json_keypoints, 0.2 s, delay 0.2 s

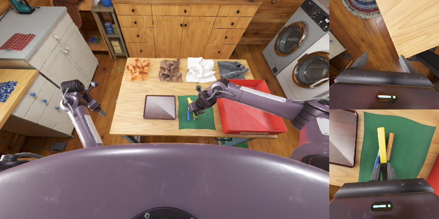R 452 -189 64, 20 6 -98, 26 -97 -1, 18. L 429 394 114, -1 0 -100, -54 -84 1, 92. Base. Head 0 63. Camera 118 0 736, 45 0 -89, 0 -100 0
{"right": {"points": [428.1, -195.8, 181.5, 446.9, -170.3, 64.2, 456.8, -207.4, 64.0]}, "left": {"points": [429.6, 394.1, 234.1, 398.9, 346.5, 114.4, 458.9, 441.0, 113.8]}, "base": [0.0, 0.0, 0.000], "head": [-0.001, 1.100]}

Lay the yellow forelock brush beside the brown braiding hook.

{"right": {"points": [426.6, -219.6, 167.5, 450.7, -200.1, 50.2, 452.9, -236.1, 50.1]}, "base": [0.0, -0.1, 0.000], "head": [0.000, 1.099]}
